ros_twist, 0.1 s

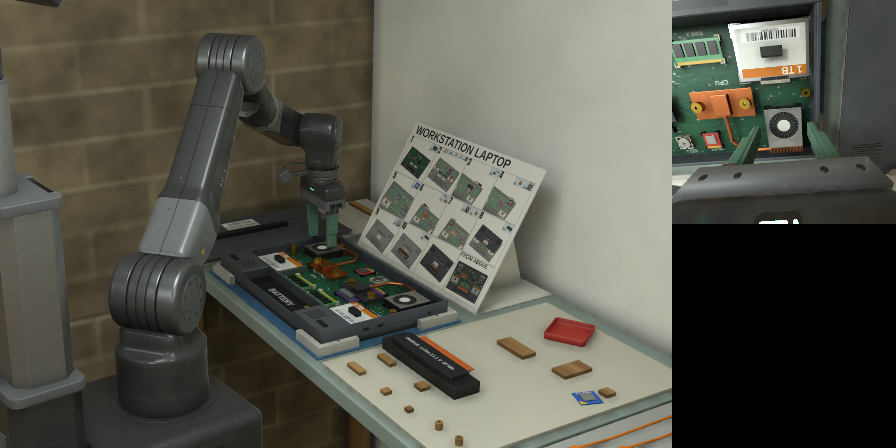R 606 303 60, 0 0 -100, 12 99 0, 65. Base. Camera -621 -1328 827, 58 74 -34, 79 -61 1

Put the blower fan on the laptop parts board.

twist: {linear: {x: -0.008, y: 0.006, z: -0.050}, angular: {x: 0.00, y: 0.00, z: 0.00}}
gripper: {position: 0.065}
cmd_vel: {linear: {x: 0.000, y: 0.000}, angular: {z: 0.00}}
